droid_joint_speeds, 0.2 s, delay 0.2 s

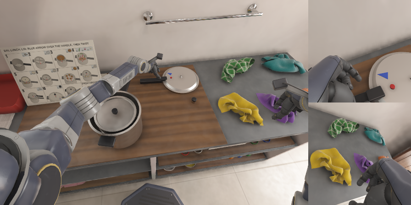R joints 59 42 -45 116 24 -106 23, 458 -344 255, 0 0 -100, 94 -34 0, 19, tips 15 23 124, 15 71 126, 6 44 74, -10 40 66, -22 39 59. L joints 15 59 -65 35 53 -32 42, 744 117 77, 14 -47 -87, -96 -28 0, 27, tips 15 -18 124, 15 -75 125, 6 -43 74, -10 -40 66, -21 -39 60. Torso joints 643. Base. Head 12 54. Camera 105 14 694, 57 12 -82, 20 -98 0

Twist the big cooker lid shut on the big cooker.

[0.00, 0.00, 0.00, 0.00, 0.00, 0.00, 0.00, 0.80, 0.000, 0.000, 0.000, 0.000, 0.000, 0.000, 0.000, 0.000, 0.000, 0.000, 0.000, 0.000, 0.000, 0.000, 0.000, -0.17, -0.04, 0.12, -0.35, 0.25, 0.19, -0.36, 0.72, 0.000, 0.000, 0.000, 0.000, 0.000, 0.000, 0.000, 0.000, 0.000, 0.000, 0.000, 0.000, 0.000, 0.000, 0.000, 0.000, 0.000, 0.000, 0.00, 0.00, 0.00]
